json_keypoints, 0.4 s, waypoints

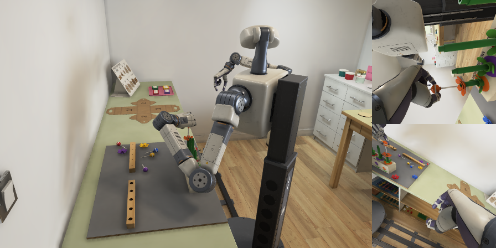R 431 -330 276, -14 14 -98, 70 71 0, 17, tips 15 24 125, 15 70 125, 6 43 74, -10 40 66, -21 39 60. L 327 167 220, 46 -73 -51, 77 61 -18, 11, tips 15 -30 124, 16 -66 125, 6 -45 64, -10 -42 57, -22 -42 51. Base. Camera -429 1215 806, 54 -74 -41, -80 -60 1
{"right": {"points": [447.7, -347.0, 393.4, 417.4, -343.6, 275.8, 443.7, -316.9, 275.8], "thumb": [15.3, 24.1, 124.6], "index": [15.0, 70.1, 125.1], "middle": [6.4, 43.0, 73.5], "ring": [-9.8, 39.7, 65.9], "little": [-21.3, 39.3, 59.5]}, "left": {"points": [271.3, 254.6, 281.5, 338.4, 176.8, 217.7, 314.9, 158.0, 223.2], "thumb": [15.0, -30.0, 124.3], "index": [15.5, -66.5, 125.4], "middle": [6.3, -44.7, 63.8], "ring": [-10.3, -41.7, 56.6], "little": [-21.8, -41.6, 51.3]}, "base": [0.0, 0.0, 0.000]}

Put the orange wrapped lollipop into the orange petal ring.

{"right": {"points": [447.9, -346.7, 393.4, 417.6, -343.8, 275.7, 444.0, -316.7, 275.7], "thumb": [15.4, 24.1, 123.7], "index": [14.9, 70.5, 125.1], "middle": [6.3, 43.2, 73.8], "ring": [-9.8, 40.0, 65.5], "little": [-21.5, 39.7, 59.0]}, "left": {"points": [271.9, 255.5, 277.6, 334.1, 173.7, 214.9, 318.8, 161.4, 218.9], "thumb": [15.8, -37.0, 122.8], "index": [16.4, -58.6, 123.5], "middle": [6.3, -44.8, 63.8], "ring": [-9.5, -41.2, 57.3], "little": [-21.4, -41.6, 51.2]}}
